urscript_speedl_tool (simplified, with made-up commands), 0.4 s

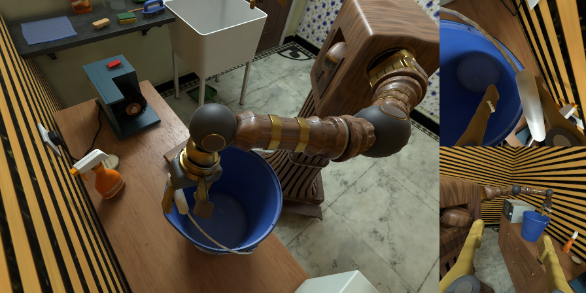R 199 326 861, 19 7 -98, -98 8 -18, 100. L -38 452 174, -24 96 -18, -88 -29 -38, 57. Camera 745, 7 82 57, 100 -8 0

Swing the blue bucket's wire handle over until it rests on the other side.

right: speedl(in_tool([0.000, 0.000, 0.000, 0.00, 0.00, 0.00]), a=5)
right: rq_move(0)
left: speedl(in_tool([-0.008, 0.012, 0.115, 0.02, -0.01, 0.00]), a=5)
left: rq_move(107)
